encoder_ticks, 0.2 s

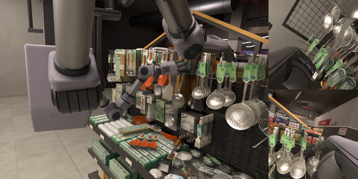R joints 6 142 139 7 -20 160, 467 -173 688, 48 41 -78, 87 -10 48, 96, tips 15 -12 123, 26 105 124, 5 106 125, -16 106 122, -40 102 103. L joints 34 16 115 -134 47 69, 616 171 648, 95 18 27, -19 98 2, 14, tips 15 -31 124, 22 -60 126, 5 -61 125, -11 -55 121, -30 -56 109. Torso joints 525. Base. Camera 36 -646 709, 33 92 -21, 95 -32 5
2114,3669,3632,2129,1826,3866,96,15,-12,123,26,105,124,5,106,125,-16,106,122,-40,102,103,2436,2235,3353,518,2580,2832,14,15,-31,124,22,-60,126,5,-61,125,-11,-55,121,-30,-56,109,525,0,0,2048

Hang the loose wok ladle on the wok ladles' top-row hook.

2114,3669,3632,2129,1826,3866,96,15,-12,123,26,105,124,5,106,125,-16,106,122,-40,102,103,2428,2222,3303,564,2522,2745,0,19,-63,111,20,-41,117,5,-51,121,-12,-51,120,-30,-56,109,525,0,0,2048
